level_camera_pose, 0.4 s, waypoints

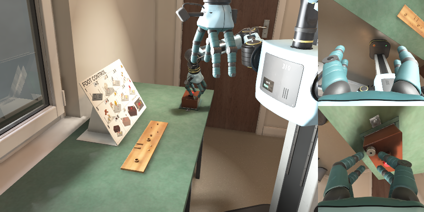R 216 528 1433, 19 95 24, -79 0 61, 29, tips 18 -23 131, 19 23 131, -19 22 131, -19 -22 131. L 127 165 648, 0 100 0, -26 0 97, 112, tips 19 66 131, 19 -66 131, -19 -66 131, -19 66 131. Base. Camera 617, 1 39 92, 100 -2 0
R554632608519595524421500561029t500500500i500500500m500500500r500500500 L532541412500600500474500597112t500500500i500500500m500500500r500500500 B500500500

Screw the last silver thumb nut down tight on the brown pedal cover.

R552634609502595531400500506030m500499500r500501500
